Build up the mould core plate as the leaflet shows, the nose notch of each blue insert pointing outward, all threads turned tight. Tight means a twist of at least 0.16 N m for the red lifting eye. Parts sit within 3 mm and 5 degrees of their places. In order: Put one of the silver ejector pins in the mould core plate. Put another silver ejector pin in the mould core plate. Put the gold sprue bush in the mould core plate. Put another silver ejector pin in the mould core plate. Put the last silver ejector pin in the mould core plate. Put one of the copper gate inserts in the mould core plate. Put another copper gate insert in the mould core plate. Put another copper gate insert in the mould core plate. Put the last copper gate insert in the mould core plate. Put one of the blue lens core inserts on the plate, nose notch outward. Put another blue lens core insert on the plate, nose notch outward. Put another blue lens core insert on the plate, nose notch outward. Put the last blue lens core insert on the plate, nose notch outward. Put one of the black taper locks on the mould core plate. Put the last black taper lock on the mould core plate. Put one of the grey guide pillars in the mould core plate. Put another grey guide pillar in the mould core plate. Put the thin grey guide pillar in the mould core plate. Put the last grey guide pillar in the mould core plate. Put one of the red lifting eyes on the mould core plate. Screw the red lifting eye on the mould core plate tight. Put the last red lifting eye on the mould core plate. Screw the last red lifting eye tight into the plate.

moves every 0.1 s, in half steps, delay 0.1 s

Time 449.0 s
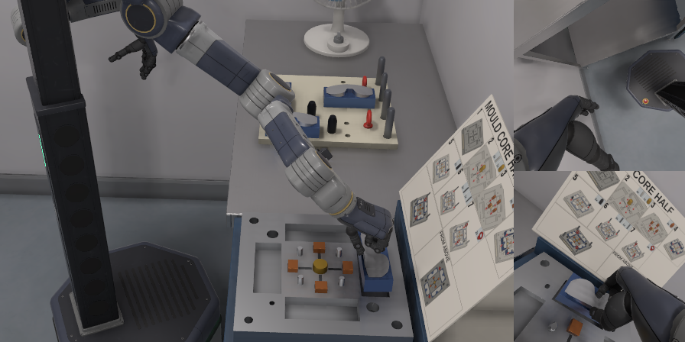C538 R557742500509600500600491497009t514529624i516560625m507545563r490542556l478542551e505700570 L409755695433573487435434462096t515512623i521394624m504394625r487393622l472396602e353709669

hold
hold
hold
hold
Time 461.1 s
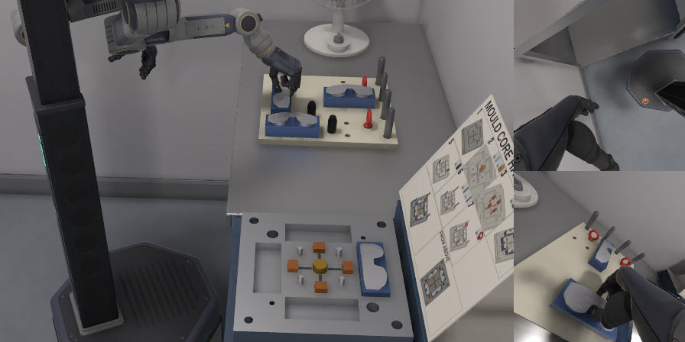C538 R520754664500600500600500495006t515532624i515563625m506544571r490540563l479539557e420700639 L408755695433573487435434463096t515512623i521394624m504394625r487393622l472396602e353709669

Rm500500497
R501492498m500500497r500500497l500500498
R501478498m500500497r500501497l500500498
R502462494
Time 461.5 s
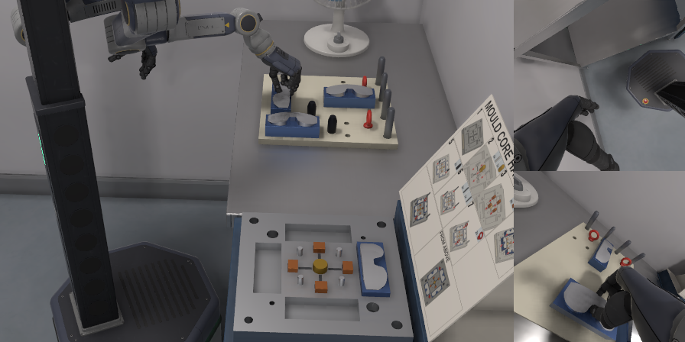C538 R520754664499600499600500495007t515532624i515563625m506544568r490540560l479540554e420700639 L408755695433573487435434463096t515512623i521394624m504394625r487393622l472396602e353709669

R506446485503504499500m500500497r500501498l500501498e498476516
R510428474503508499500e502470522
R514420465500512500500e509468525
R525430448500518500500m500501498r500501499l500501499e520472525
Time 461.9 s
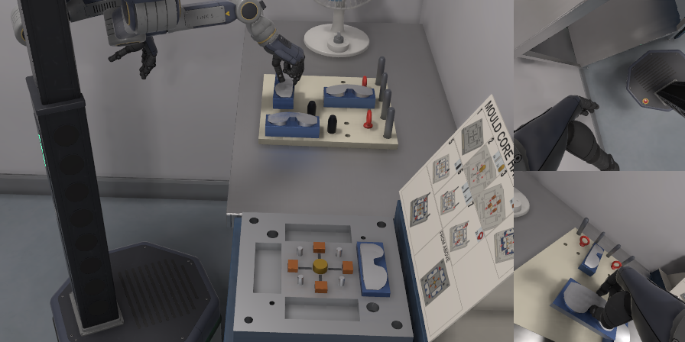C538 R522742661500600501600500491007t515532624i515563625m506544565r490541558l479541552e419696642 L408755695433573487435434463096t515512623i521394624m504394625r487393622l472396602e353709669

R535452424500524500500e532480523
R540470406500530500500e539488520
R540480402502532501500r499501499e545494518
R537486398502532501500e550496516
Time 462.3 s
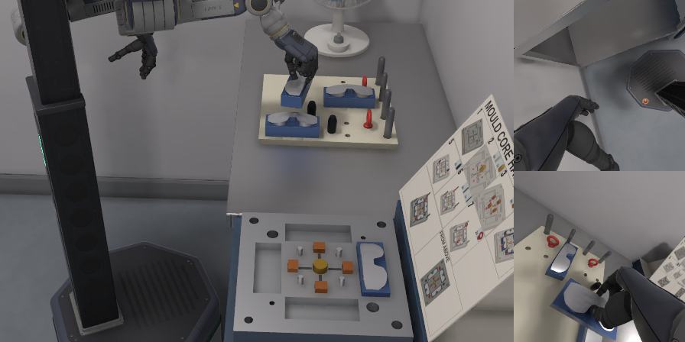C538 R530733644500600500596500471007t515532624i515563625m506545563r490542557l478542551e425692647 L408755696433573487435434463096t515512623i521394624m504394625r487393622l472396602e353709669

R533492397500532500500e553498513
R529496395500534500500e556498510
R525498394500534500500e560500507
R521498394502534501500e563500504
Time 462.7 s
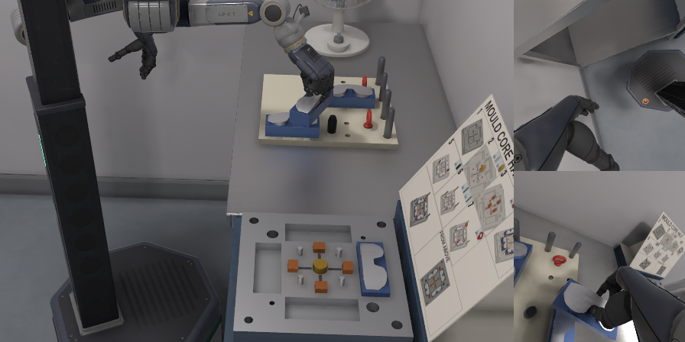C538 R538733621500600501585501448007t515532624i515563625m506545563r490542556l478542551e437692649 L408755695433573487435434463096t515512623i521394624m504394625r487393622l472396602e353709669

R517498393502534501500e566500501
R514496391500534500500e570498498
R509496392500534500500e569498495
R505496392500534500500e571498490
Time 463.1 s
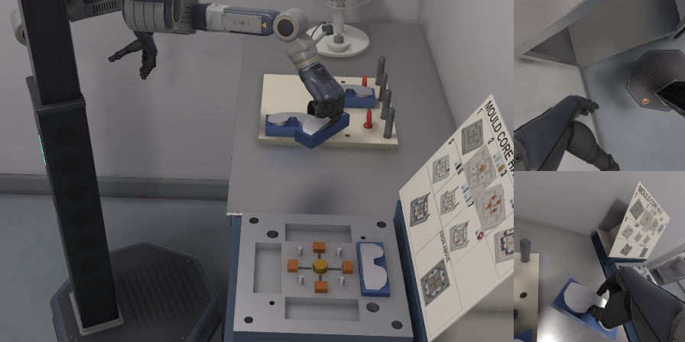C538 R542733597500600502569502427007t515532624i515563625m506545563r490542556l478542551e452692650 L408755695433573487435434463096t515512623i521394624m504394625r487393622l472396602e353709669

R502498393500534500500e573498484
R498498393500534500500e574498478
R494496392502534501500e576498472
R489496392502534501500e576498466
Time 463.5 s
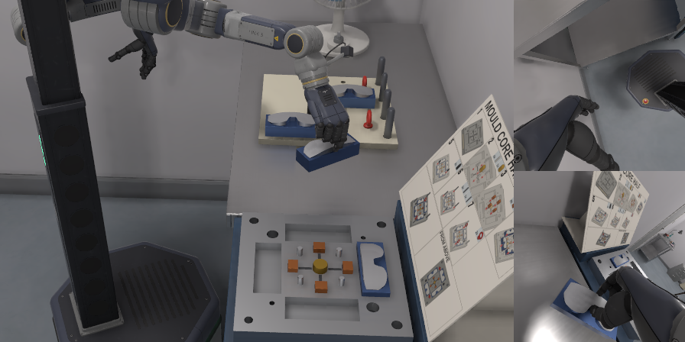C538 R543734573500600503547502412007t515532624i515563625m506545563r490542556l478542551e468692646 L408755695433573487435434463096t515512623i521394624m504394625r487393622l472396602e353709669

R487498393500534500500e573498463
R484500394500532500500e571498457
R479500397500532500500e568498450
R477502402500530500500e562498447
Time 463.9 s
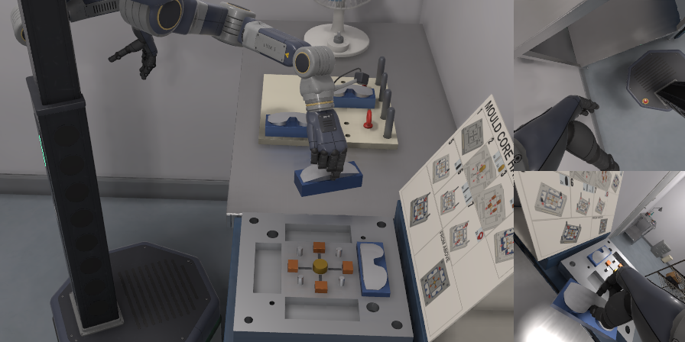C538 R540735550500600504523503403007t515532624i515563625m506545563r490542556l478542551e485692637 L408755695433573487435434463096t515512623i521394624m504394625r487393622l472396602e353709669

R477506411500528500500e554498446
R479508425500524500500e544500451
R480510438500520500500e532502457
R482512454500514500500e522504466
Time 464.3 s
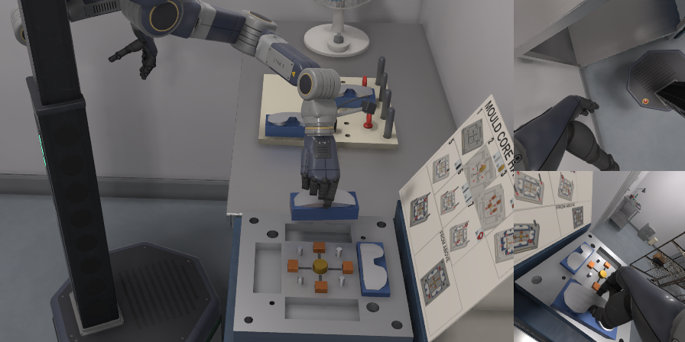C538 R536738531500600504503504400007t515532624i515563625m506545563r490542556l478542551e497692626 L409755695433573487435434463096t515512623i521394624m504394625r487393622l472396602e353709669

R486512471500510500500e513504477
R491508484e507504488
R496498494e502502494
R496492500e500498500
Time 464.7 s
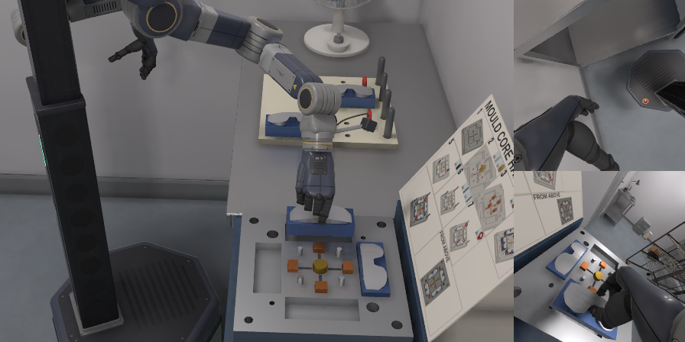C538 R534742524500600504497504400007t515532624i515563625m506545563r490542556l478542551e500693620 L409755695433573487435434463096t515512623i521394624m504394625r487393622l472396602e353709669

Re502496501
hold
hold
hold
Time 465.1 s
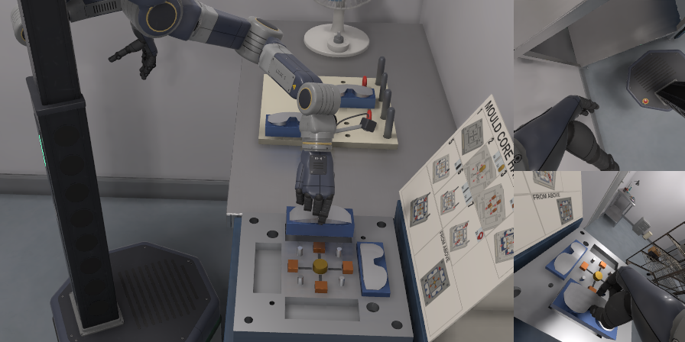C538 R534742524500600504497504400007t515532624i515563625m506545563r490542556l478542551e500693620 L409755695433573487435434463096t515512623i521394624m504394625r487393622l472396602e353709669

hold
hold
hold
hold
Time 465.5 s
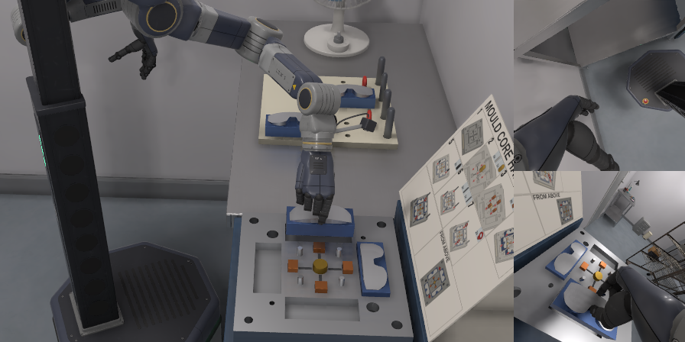C538 R534742524500600504497504400007t515532624i515563625m506545563r490542556l478542551e500693620 L409755695433573487435434463096t515512623i521394624m504394625r487393622l472396602e353709669

R496492505
hold
hold
hold
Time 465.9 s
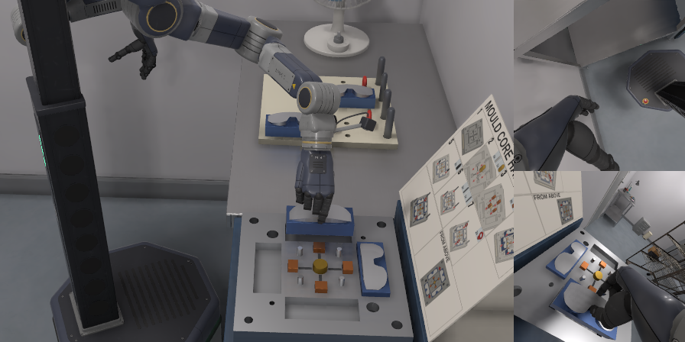C538 R534742525500600504497504400007t515532624i515563625m506545563r490542556l478542551e500693620 L409755695433573487435434463096t515512623i521394624m504394625r487393622l472396602e353709669

hold
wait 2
R496494500503500499500
R494496500507502499500
R492500499509502499500
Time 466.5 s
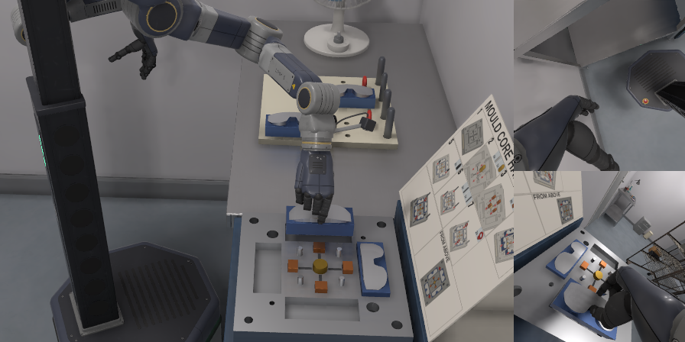C538 R534742525500600505497505400007t515532624i515563625m506545563r490542556l478542551e500693620 L409755695433573487435434463096t515512623i521394624m504394625r487393622l472396602e353709669

R494500498511500500500
R494500498511500500500
R492500499509500499500
R492502499507500499500
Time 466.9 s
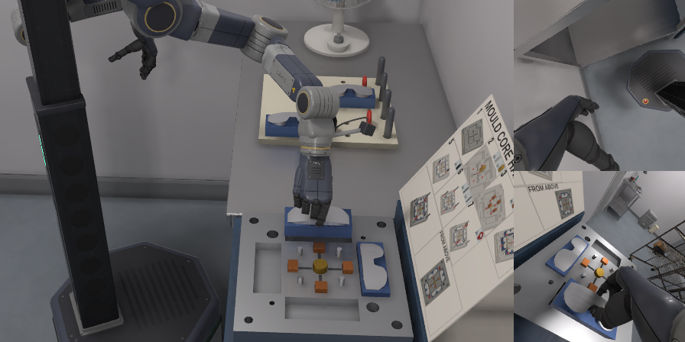C538 R533743525500599512496512401007t515532624i515563625m506545563r490542556l478542551e503691617 L409755695433573487435434463096t515512623i521394624m504394625r487393622l472396602e353709669

R494502500
R497502501
R497502501
R499500497
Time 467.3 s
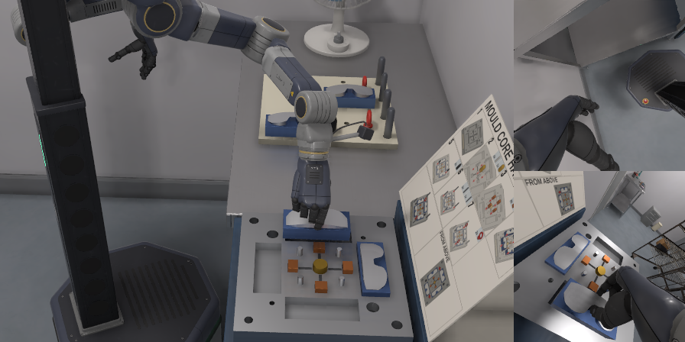C538 R532745524501599515496515401007t515532624i515563625m506545563r490542556l478542551e504691616 L409755695433573487435434463096t515512623i521394624m504394625r487393622l472396602e353709669

R499498493
R500494494
R503494497
R506494500498500499500
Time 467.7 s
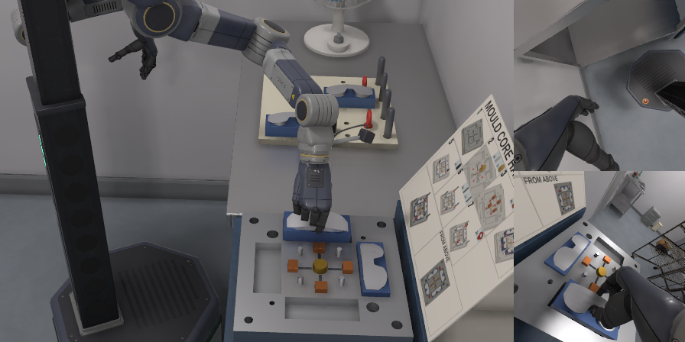C538 R533746523501599515496515401007t515532624i515563625m506545563r490542556l478542551e504692615 L409755695433573487435434463096t515512623i521394624m504394625r487393622l472396602e353709669

R508494501496500500500
R506494502494500500500
R500496504492500499500
R498498506492500499500
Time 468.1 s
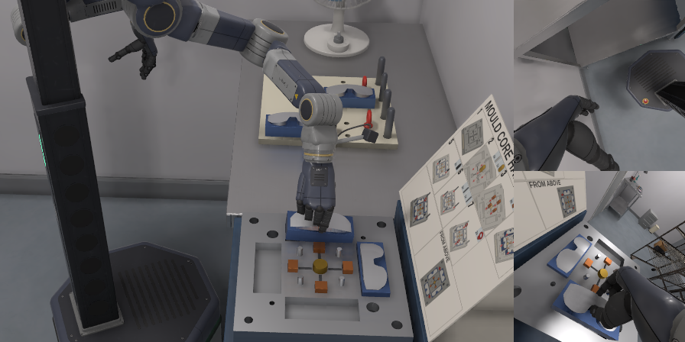C538 R535747524501599511496511401007t515532624i515563625m506545563r490542556l478542551e503693616 L408755695433573487435434463096t515512623i521394624m504394625r487393622l472396602e353709669

R495502507494500500500
R493504506494500500500
R494504504e489506511
R495502502496500499500e493502506
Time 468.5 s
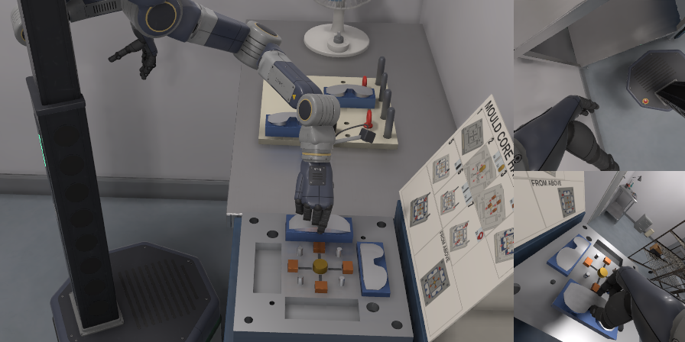C538 R534748524501600506496506400007t515532624i515563625m506545563r490542556l478542551e499696618 L409755695433573487435434463096t515512623i521394624m504394625r487393622l472396602e353709669

R495502502498500499500e496502505
R495504502e497502501
R496506500e498502499
R497502501e500502500
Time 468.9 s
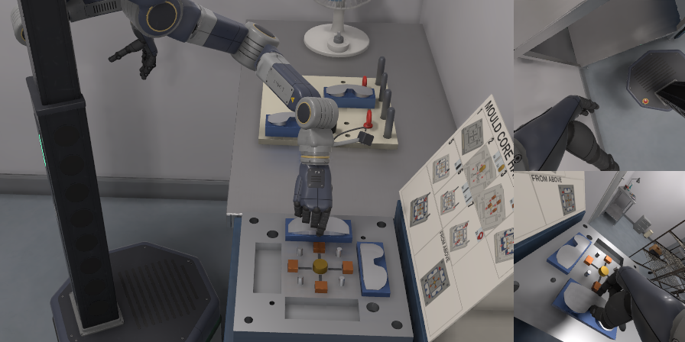C538 R534751525501600504496504400007t515532624i515563625m506545563r490542556l478542551e498697619 L409755695433573487435434463096t515512623i521394624m504394625r487393622l472396602e353709669

Re502500501
R497494501
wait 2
R497500501t502523491i504478491
Rt500502500i500498500
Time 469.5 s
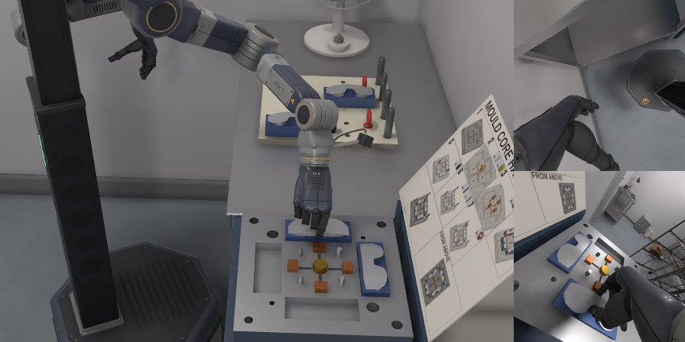C538 R534751525501600504496504400007t515532624i515563625m506545563r490542556l478542551e498697619 L409755695433573487435434463096t515512623i521394624m504394625r487393622l472396602e353709669

Rt500499500i500501500
Rt500497500i500502500
R497498501t500497500i500503500
R497494501t500492500i500507500m500500502r500499502l500499501
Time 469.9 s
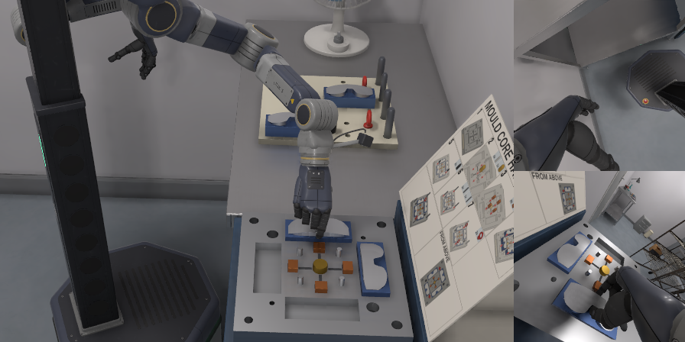C538 R534751525501600504496504400011t515529624i515565625m506545563r490542556l478542551e498697619 L408755695433573487435434463096t515512623i521394624m504394625r487393622l472396602e353709669

R498482499t500492500i500508500m500499506r500500504
R499470502t500495500i500505500m500498507r500499503l501498505
R504460517i500501500m500499507r500499506l501499503
R512456535m500500505l501498504e497476529
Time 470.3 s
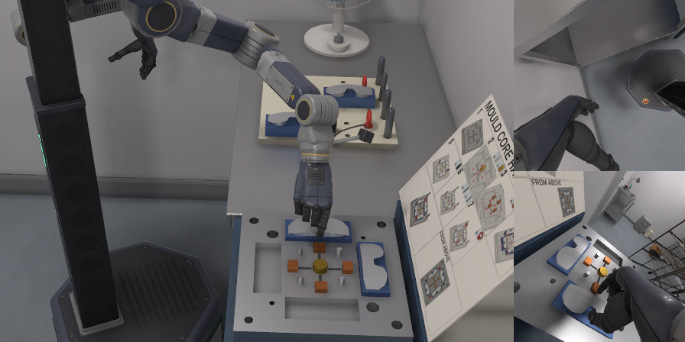C538 R534748525501600505496505400022t514522624i515573625m506543568r490542559l478540553e499696619 L408755695433573487435434463096t515512623i521394624m504394625r487393622l472396602e353709669

R520464562i500499500m500501504r500499505l501499503e484478541
R527476584497500501500i500499500m500500502r500500502e469488550
R527486595m500500502r500500502l500500502e460494551
R523492598m500500501e457494547
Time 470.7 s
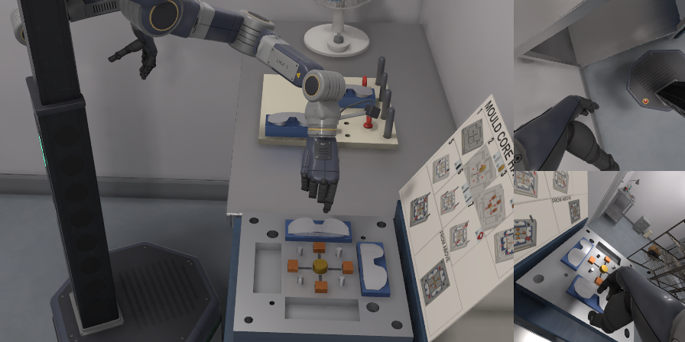C538 R538740538501600504496504400021t514522624i515572625m506543573r490540565l479538558e495692628 L408755695433573487435434463096t515512623i521394624m504394625r487393622l472396602e353709669

R519496598l500500501e454494544
R514500598500500500500l500501501e454496540
R509502601e453496537
R503502600499500502500e452496534
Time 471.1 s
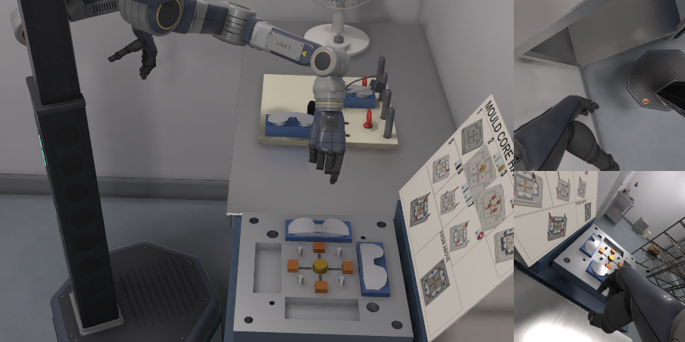C538 R543740560501600503496503400021t514522624i515572625m506543574r490540566l479539559e484691638 L408755695433573487435434463096t515512623i521394624m504394625r487393622l472396602e353709669

R496502600e451496530
R492502600500500500500e450496527
R488502601e451494526
R481502600e452492524
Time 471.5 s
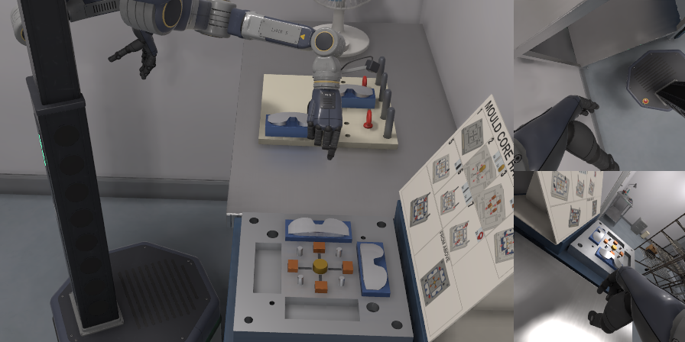C538 R542740583500600502496502400021t514522624i515572625m506543574r490540566l478539559e473690645 L408755695433573487435434463096t515512623i521394624m504394625r487393622l472396602e353709669

R478502599500500500500e453492520
R473504595e452494517
R468506595499500502500e454494514
R463508593e456492513
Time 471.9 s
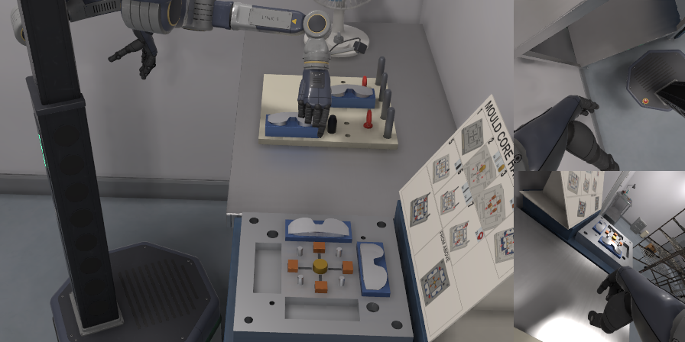C538 R538741605501600501496501400021t514522624i515572625m506543574r490540566l478539559e461689650 L408755695433573487435434463096t515512623i521394624m504394625r487393622l472396602e353709669

R460510589e457492511
R459514585e460494508
R462516573500500500500e468496504
R468518558e478498502
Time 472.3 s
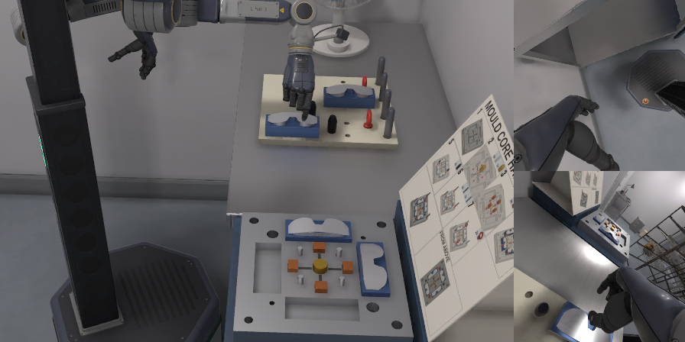C538 R529743626500600500496500400021t514522624i515572625m506543574r490540566l478539559e451688652 L408755695433573487435434463096t515512623i521394624m504394625r487393622l472396602e353709669

R476520538
R485520522
R492512510
hold
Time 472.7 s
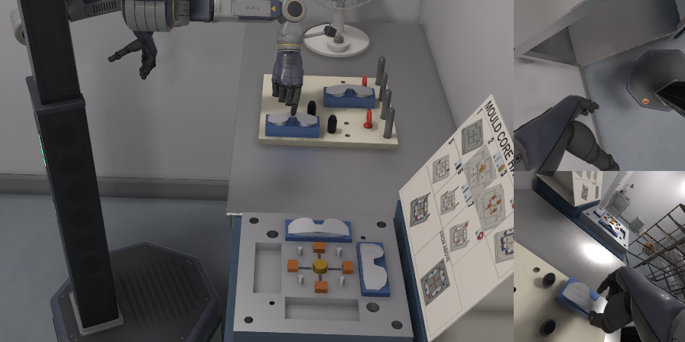C538 R523748636500600500496500400021t514522624i515572625m506543574r490540566l478539559e447688652 L408755695433573487435434463096t515512623i521394624m504394625r487393622l472396602e353709669

R499500497
hold
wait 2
R501500496
R502500494
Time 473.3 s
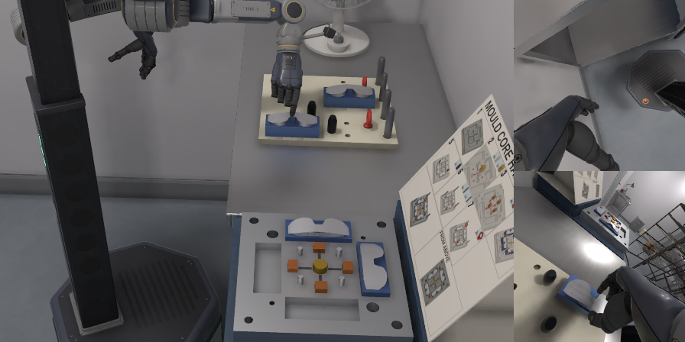C538 R523748636500600500496500400021t514522624i515572625m506543574r490540566l478539559e447688652 L408755695433573487435434463096t515512623i521394624m504394625r487393622l472396602e353709669

R500500494
hold
hold
hold
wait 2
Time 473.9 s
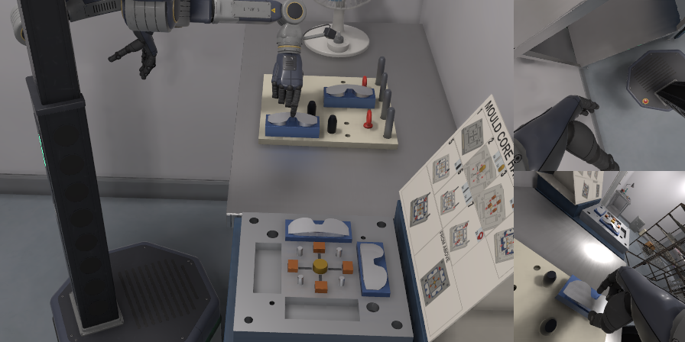C538 R524748636500600500496500400021t514522624i515572625m506543574r490540566l478539559e447689651 L408755695433573487435434463096t515512623i521394624m504394625r487393622l472396602e353709669

R499504497500502500500
R501512498
R501518498
R499520497
R499518497
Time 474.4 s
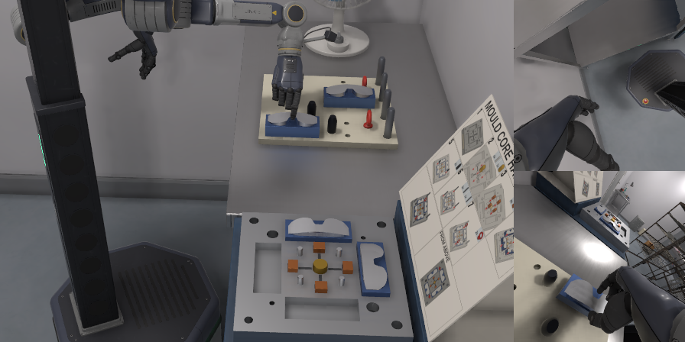C538 R524751636500600500495500400021t514522624i515572625m506543574r490540566l478539559e448690651 L408755695433573487435434463096t515512623i521394624m504394625r487393622l472396602e353709669

R499514497500500500500
hold
R499502497
hold
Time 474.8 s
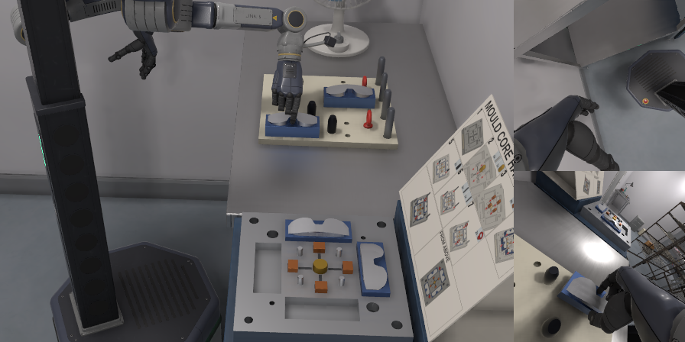C538 R524754636500600500495500400021t514522624i515572625m506543574r490540566l478539559e448691650 L408755695433573487435434463096t515512623i521394624m504394625r487393622l472396602e353709669

hold
Rt501505500i500495500
hold
Ri500495500
Rt500504500i500494500
Rt500504500i500494500
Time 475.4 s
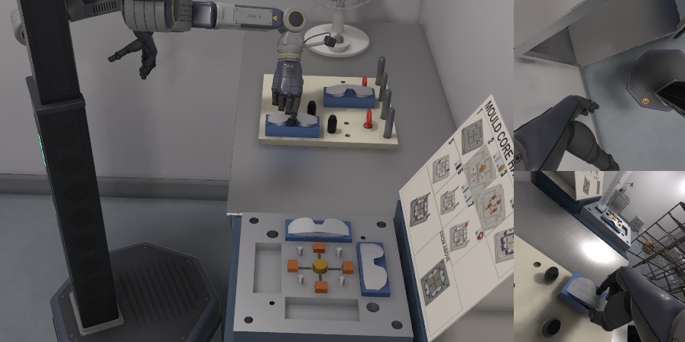C538 R524754635500600499495499400015t515526624i515569626m506543574r490540566l478539559e448691650 L408755695433573487435434463096t515512623i521394624m504394625r487393622l472396602e353709669

Rt500499500i501493500
Ri501493500
Ri501492500
Ri501492499
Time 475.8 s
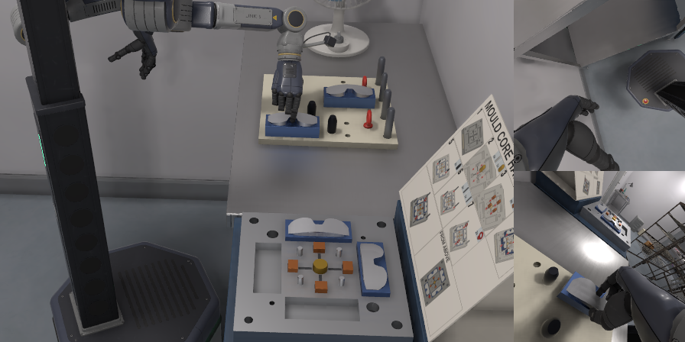C538 R524754635500600499495499400013t515526624i515564626m506543574r490540566l478539559e448691650 L408755695433573487435434463096t515512623i521394624m504394625r487393622l472396602e353709669

Ri501491499
Rt501509498i502488496
Rt502524493i504474489m500500497r500500498l501500498
Rt504538484i508462478r500500497
Rt504540481i507460475m500500497l501500497
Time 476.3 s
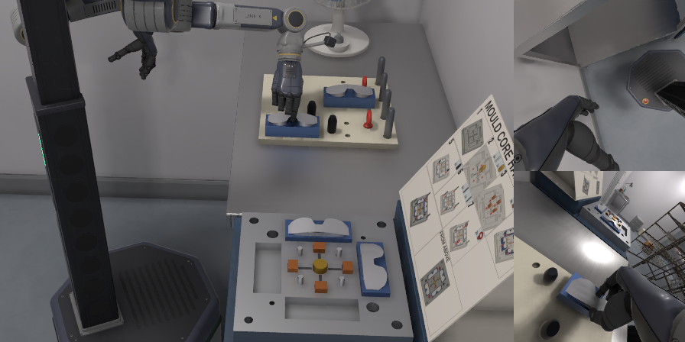C538 R524754635500600499494499400010t515527624i517560626m506543574r490540566l479539559e448691650 L408755695433573487435434463096t515512623i521394624m504394625r487393622l472396602e353709669

Rt504540481i506459475m500500497r500500497
R499502502m500500497r500500497l501500498
R497494501i508460476m500500497l500500498
R497482501m500500497r500500497l500500498
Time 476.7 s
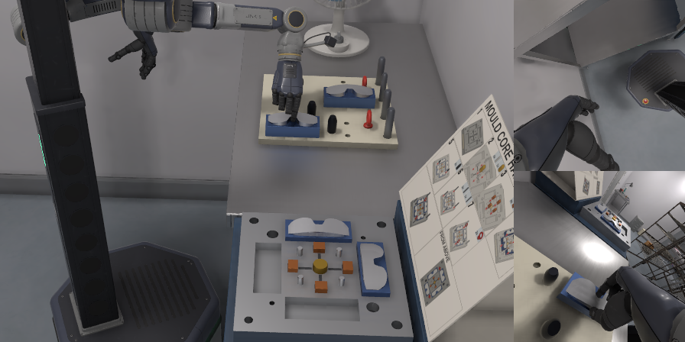C538 R524754635500600499495499400008t515529624i516559626m507544570r490540562l479539556e448691650 L408755695433573487435434463096t515512623i521394624m504394625r487393622l472396602e353709669

R502468490e499484508
R507456473i509459475m500500497r500501497l500501498
R509452452498500499500
R514456432m500500497r500501498l500501498
